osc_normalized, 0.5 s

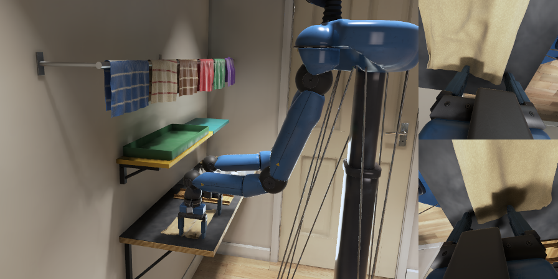R 488 -104 777, 0 0 -100, 100 -2 0, 82. L 499 131 778, 0 0 -100, -100 2 0, 82. Base. Camera 106 1441 1468, 24 -95 -22, -97 -25 2

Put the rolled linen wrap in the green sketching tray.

[0.002, 0.000, -0.019, 0.000, 0.000, 0.000, -0.75, 0.001, 0.000, -0.020, 0.000, 0.000, 0.000, -0.75, 0.000, 0.000, 0.000]
